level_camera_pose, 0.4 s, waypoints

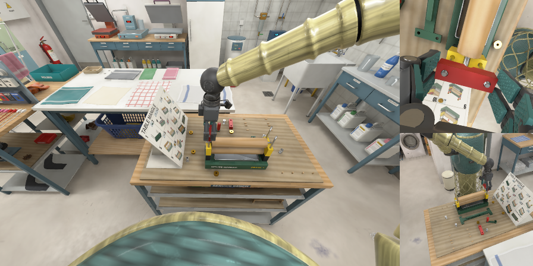R 42 448 460, -1 100 0, -2 0 -100, 83. Base. Camera 686, 0 71 70, 100 0 0
R511612365499600500498500400083 B500500500

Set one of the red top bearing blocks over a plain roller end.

R511617365499600500498500400064
